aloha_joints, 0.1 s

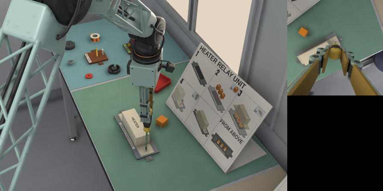R joints 51 40 94 0 46 75, 551 -636 210, 0 0 -100, -82 58 0, 31. Torso joints 151. Base. Camera -397 -238 1206, 69 -28 -67, -38 -93 0
[0.883, 0.702, 1.641, -0.003, 0.798, 1.304, 0.18, 0.151, 0.000, 0.000, 0.000]

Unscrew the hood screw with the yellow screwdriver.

[0.885, 0.702, 1.641, -0.002, 0.800, 1.637, 0.00, 0.151, 0.000, 0.000, 0.000]
